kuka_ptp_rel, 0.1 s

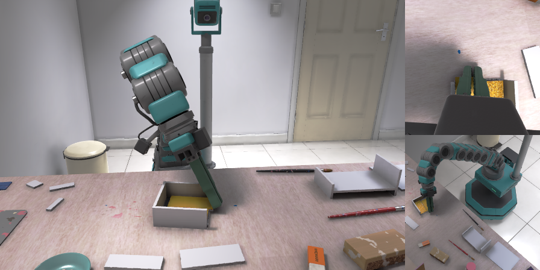R joints -9 16 7 2 17 35 -73, 756 96 782, 28 42 -86, 94 -28 17, 4. Torso joints 198. Camera 1265 33 1098, -94 7 -34, 8 100 -1

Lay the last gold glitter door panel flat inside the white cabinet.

GRIP(6.8)
